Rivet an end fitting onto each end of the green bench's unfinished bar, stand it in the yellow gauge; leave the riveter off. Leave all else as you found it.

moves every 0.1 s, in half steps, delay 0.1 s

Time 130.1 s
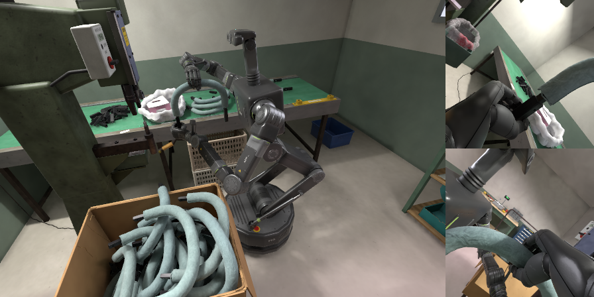C535 R462594526514582444527443423013t515532624i521559624m504560624r488562621l472564610e480598632 L426645523482499598598500518014t515470624i520441626m504441624r487441622l472443610e505674423

Lt506456477
Lr501508497
hold
hold
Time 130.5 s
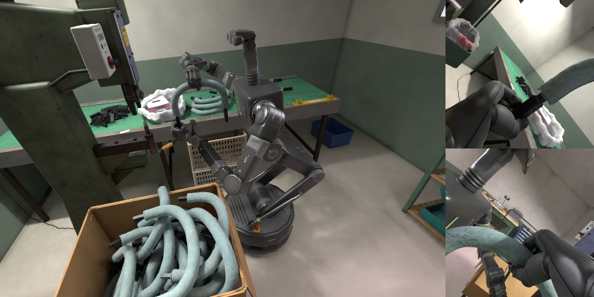C535 R462594526514582444527443423013t515532624i521559624m504560624r488562621l472564610e480598632 L426645523483499598598500518014t515470624i520441626m504440625r488441622l473444610e505674423

hold
hold
hold
L500498498
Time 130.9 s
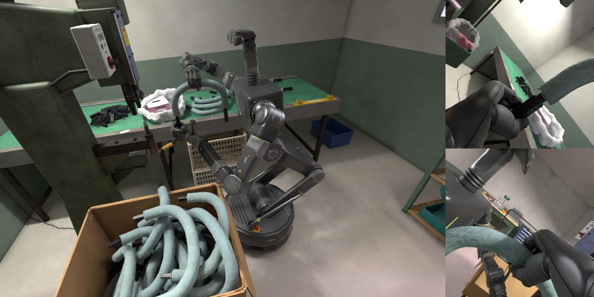C535 R462594526514582444527443423013t515532624i521559624m504560624r488562621l472564610e480598632 L426645523483499598598500517014t515470624i520441626m504440625r488441622l473444610e505674423

hold
hold
hold
hold
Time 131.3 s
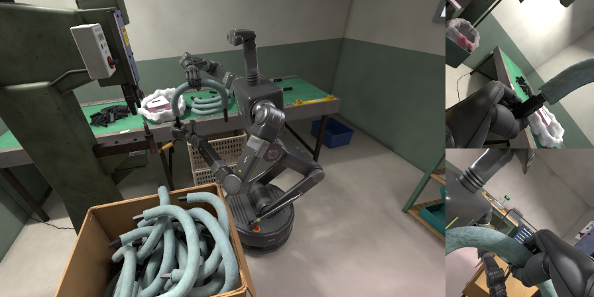C535 R462594526514582444527443423013t515532624i521559624m504560624r488562621l472564610e480598632 L426645523483499598598500517014t515470624i520441626m504440625r488441622l473444610e505674423

hold
Rt500505499i500498500l500499500
Rt500501500i500499500l501500500
Rt500499500i500501500m500501500r500501500l500501500
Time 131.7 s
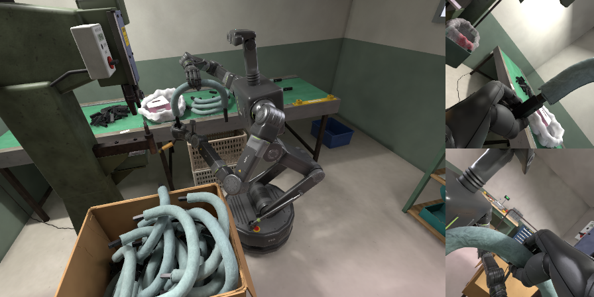C535 R462594526514582444527443423014t515531624i521560625m504560624r488562621l472564610e480598632 L426645523483499598598500517014t515470624i520441626m504440625r488441622l473444610e505674423

Rt500499500i500501500m500502500r500502500l500502500 L502498498
Rt500499500i500502500m500503500r500503500l500503500
R502498498t500498500i500503500m500504500r500504500l500503500
Rt500491500i500510500m500510501r500510500l501510500
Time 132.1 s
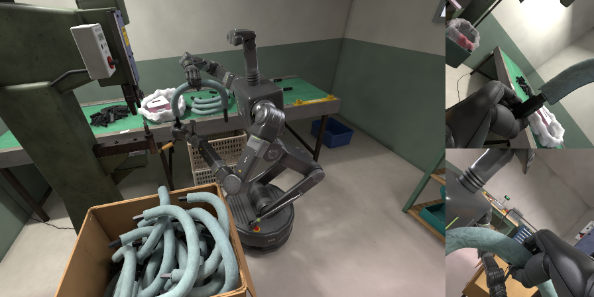C535 R462594526514582444527443423019t515528624i521562625m504562624r488564621l472566610e480598632 L426646523482499598598500518014t515470624i520441626m504440625r488441622l473444610e505674423

Rt500483500i500515501m500515501r500512500l500513500 Lt506457477r501509496
Rt500476499i500519501m500518501r500514501l500516499
Rt500483499i500515500m500515500r500515500l501512500
Rt500493500
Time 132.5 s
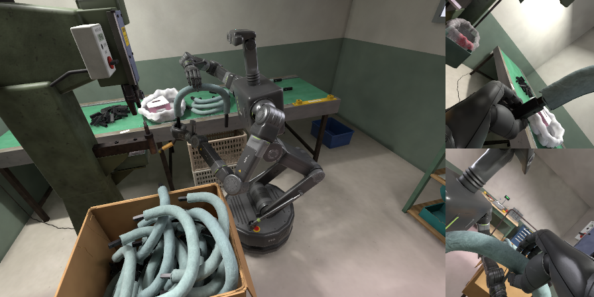C535 R462594526514582445527443423057t516508624i521580626m504580626r488579622l472583610e480598631 L426646523483499598598501517014t511470624i520443625m504440625r488438623l473444610e505674423

Rt499501501 Lt512456477i499521490r501513494
Rl500502499
Rt500502500i500501500 Lt515455477i499519491
Lt516455476r501514494
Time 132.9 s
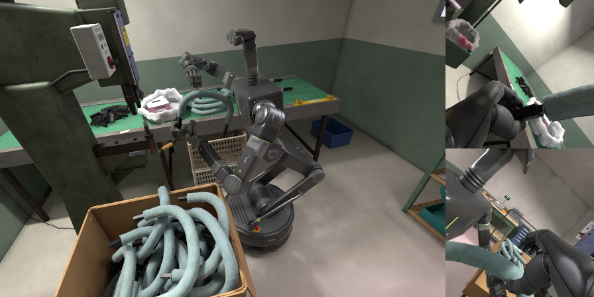C535 R462594526514582445527443423065t515506625i521586625m504586625r488587621l473586610e480598631 L426646523483499598598501517014t508471624i521445625m504440625r488435623l472444610e505674423

hold
Rl499503499
Lt517454476r500512495
hold
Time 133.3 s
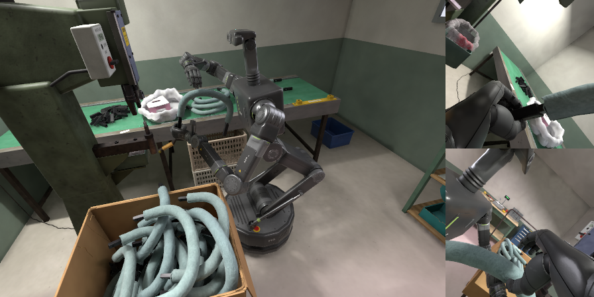C535 R462594526514582445527443422065t515507624i521587625m504586625r488587621l473586610e480598631 L426646523483499598598501517015t508471624i517444625m504440625r488436622l472444610e505674423

Lt518454476
hold
Lt519454475
hold
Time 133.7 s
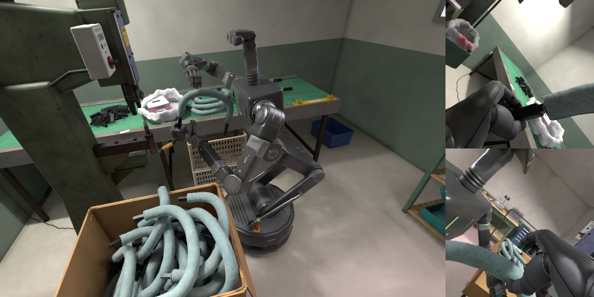C535 R462594526514582445527443422065t515507624i521587625m504586625r488587621l473586610e480598631 L426646523483499598598501517015t508471624i517444625m504440625r487436622l472444610e505674423

Rt500501500
hold
Lt520454475
hold
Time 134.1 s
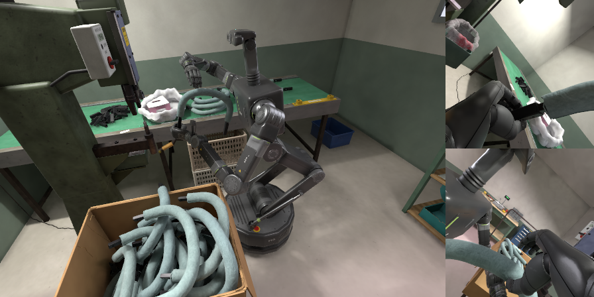C535 R462594526514582445527443422065t515507624i521587625m504586625r488587621l473586610e480598631 L426646523483499598598501517015t509471624i517444625m504440625r487436622l472444610e505674423

hold
hold
hold
hold
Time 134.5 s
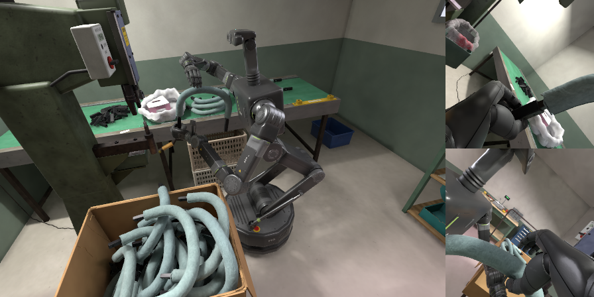C535 R462594526514582445527443422064t515507624i521587625m504586625r488587621l473586610e480598631 L426646523483499598598501517015t514471624i517443625m504441625r487439621l472444610e505674423

Li503523489r501507497
hold
Lt508457476i502526488
Lt505459477i500527487r500503499
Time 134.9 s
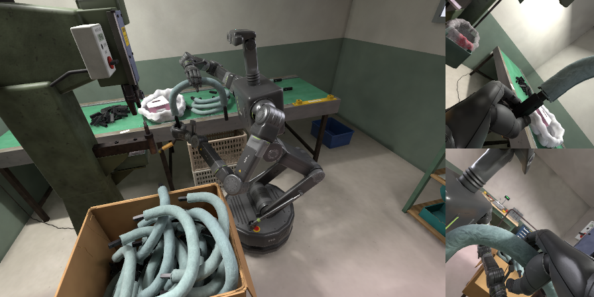C535 R462594526514582445527443423064t515507624i521587625m504586625r488587621l473586610e480598631 L426646523483499598598501517013t523468624i520440626m504441625r488443619l472444610e505674423

Lt503459478
hold
hold
Lt503459478i497526488m500512494r501506497
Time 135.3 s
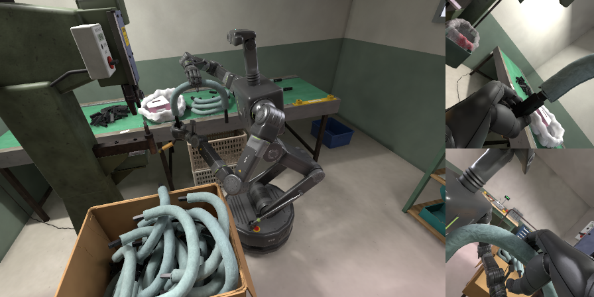C535 R462594526514582445527443423064t515507624i521587625m504586625r488587621l473586610e480598631 L426646523483499598598501517014t521469624i522440626m504440625r487440621l472444610e505674423

hold
hold
hold
Lt503459478
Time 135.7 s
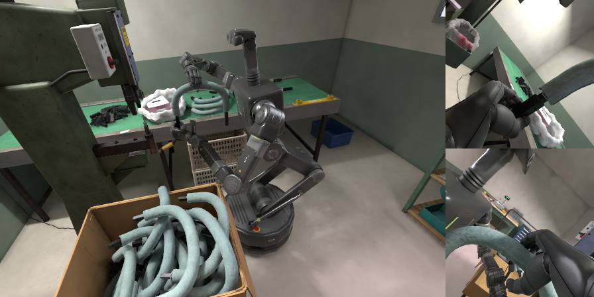C535 R462594526514582445527443423064t515507624i521587625m504586625r488587621l473586610e480598631 L426646523483499598598501517014t520469624i521440626m504440625r487439620l472444610e505674423

hold
hold
hold
hold
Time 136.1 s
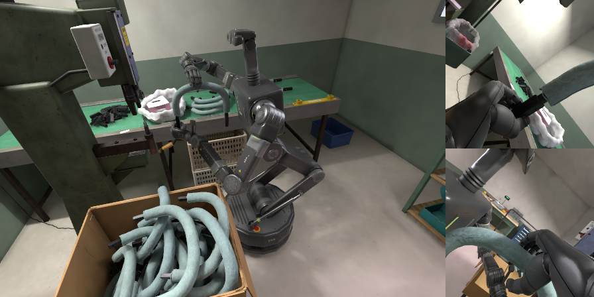C535 R462594526514582445527443423064t515507624i521587625m504586625r488587621l473586610e480598631 L426646523483499598598501517014t519469624i521441626m503439625r487438620l472444610e505674423

Lt503458478i498525488m501513494r501507497
hold
hold
hold
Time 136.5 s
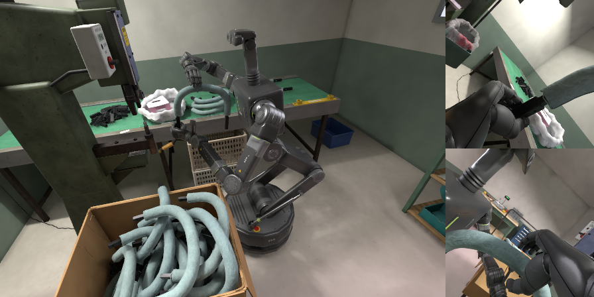C535 R462594526514582445527443423064t515507624i521587625m504586625r488587621l473586610e480598631 L426646523483499598598501517015t516470624i522442625m504439625r487436621l472444610e505674423

Li498523489
Li498521490r501509497
hold
Lt510456477i498520491
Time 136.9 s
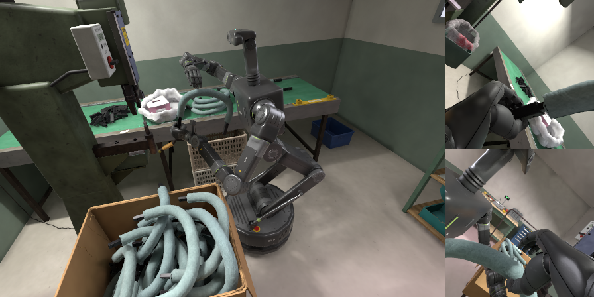C535 R462594526514582445527443423064t515507624i521587625m504586625r488587621l473586610e480598631 L426646523483499598598501517015t512471624i522444625m504438625r487434621l472444610e505674423

hold
Li496518492m501515493r501511496
hold
Lt513455477
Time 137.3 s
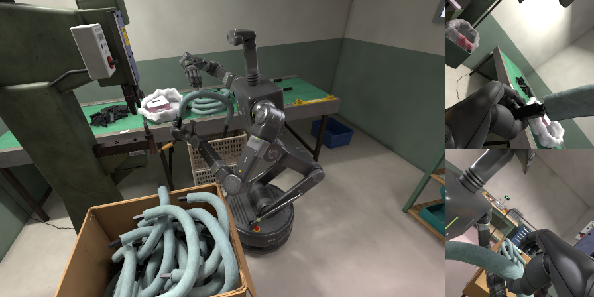C535 R462594526514582445527443423064t515507624i521587625m504586625r488587621l473586610e480598631 L426646523483499598598501517015t510471624i521444625m504438625r487433621l472444610e505674423

Li501520491r501511496
Lt517455476i503521490
Li500520490r501510497
Lt516455476i496517492
